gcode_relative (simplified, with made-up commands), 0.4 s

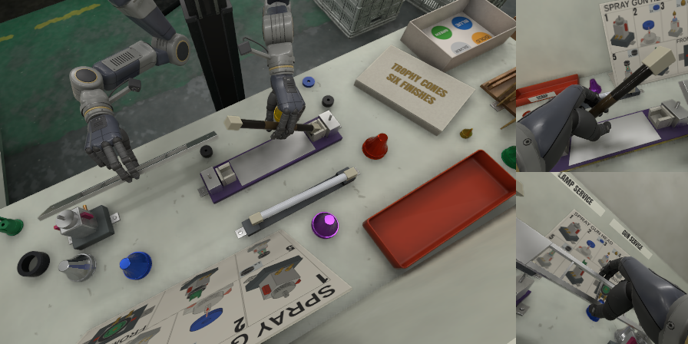R 458 -294 166, 70 12 -71, 70 12 71, 56, tips 15 10 125, 23 82 126, 6 81 125, -11 43 56, -22 42 51. L 440 53 122, 30 -42 -86, -95 -26 -20, 17, tips 15 -31 124, 24 -62 125, 6 -63 125, -10 -40 66, -22 -39 59. Base. Camera 785 -64 697, -40 7 -92, 30 95 -5

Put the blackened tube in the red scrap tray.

T1 G91 G1 X0.0 Y0.0 Z0.0 A0.0 B0.0 C0.0 S41.3
T2 G91 G1 X6.5 Y0.5 Z-1.7 A0.1 B0.3 C-0.2 S17.1
